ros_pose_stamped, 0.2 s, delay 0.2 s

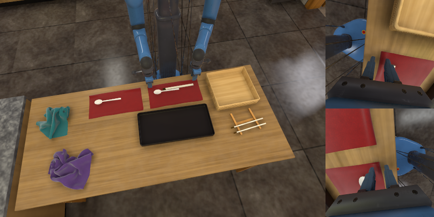R 286 -210 31, 0 0 -100, -100 0 0, 28. L 287 106 30, -1 0 -100, 100 -1 -1, 28. Base. Camera 1021 -232 1121, -44 6 -90, 18 98 -2
right_pose: {position: {x: 0.2864, y: -0.2096, z: 0.0311}, orientation: {x: -0.708, y: 0.706, z: 0.001, w: 0.000}}
right_gripper: {position: 0.0278}
left_pose: {position: {x: 0.2872, y: 0.1062, z: 0.0303}, orientation: {x: -0.709, y: -0.705, z: 0.003, w: 0.001}}
left_gripper: {position: 0.0281}
base: {forward: 0.0000, left: 0.0000, turn_left: 0.000}

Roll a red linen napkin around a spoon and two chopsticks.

right_pose: {position: {x: 0.2884, y: -0.2100, z: 0.0164}, orientation: {x: -0.708, y: 0.706, z: 0.001, w: 0.000}}
left_pose: {position: {x: 0.2879, y: 0.1081, z: 0.0156}, orientation: {x: -0.709, y: -0.705, z: 0.002, w: 0.001}}
base: {forward: -0.0001, left: -0.0001, turn_left: 0.000}
